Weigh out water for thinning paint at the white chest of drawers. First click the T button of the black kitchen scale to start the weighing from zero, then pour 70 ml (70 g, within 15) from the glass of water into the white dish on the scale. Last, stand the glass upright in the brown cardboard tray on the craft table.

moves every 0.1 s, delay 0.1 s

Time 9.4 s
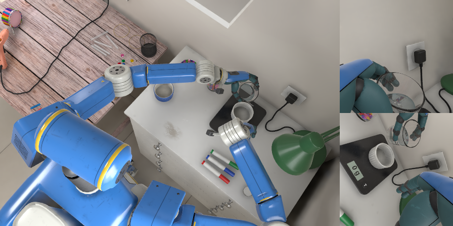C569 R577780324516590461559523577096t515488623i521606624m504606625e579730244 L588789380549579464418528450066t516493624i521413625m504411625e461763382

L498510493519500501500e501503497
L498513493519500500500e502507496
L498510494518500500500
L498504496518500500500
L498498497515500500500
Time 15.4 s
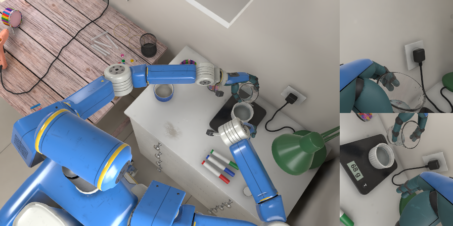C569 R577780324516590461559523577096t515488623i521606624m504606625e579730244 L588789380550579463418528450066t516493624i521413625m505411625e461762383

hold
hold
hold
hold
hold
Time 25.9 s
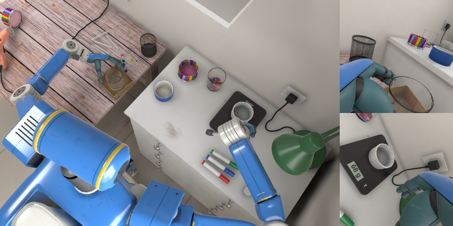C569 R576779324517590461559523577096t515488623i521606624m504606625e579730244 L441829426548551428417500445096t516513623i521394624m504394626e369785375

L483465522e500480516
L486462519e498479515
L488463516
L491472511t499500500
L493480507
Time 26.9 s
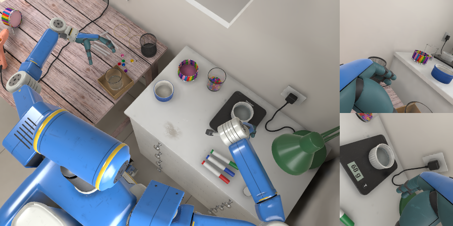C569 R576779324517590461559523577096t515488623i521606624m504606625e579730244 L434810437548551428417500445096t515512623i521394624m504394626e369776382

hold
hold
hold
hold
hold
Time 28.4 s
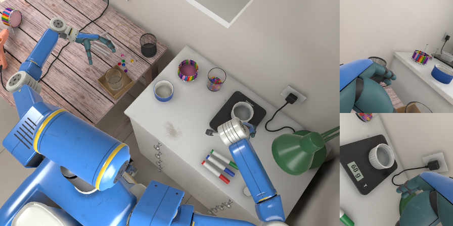C569 R576779324517590461559523577096t515488623i521606624m504606625e579730244 L434810437548551428417500445096t515512623i521394624m504394626e369776382

hold
hold
hold
hold
hold
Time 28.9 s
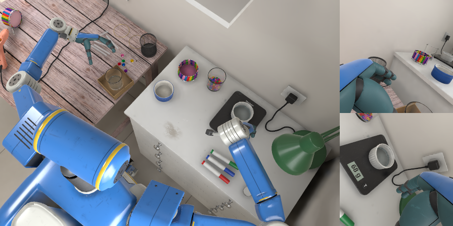C569 R576779324517590461559523577096t515488623i521606624m504606625e579730244 L434810437548551428417500445096t515512623i521394624m504394626e369776382

hold
hold
hold
hold
hold
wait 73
done
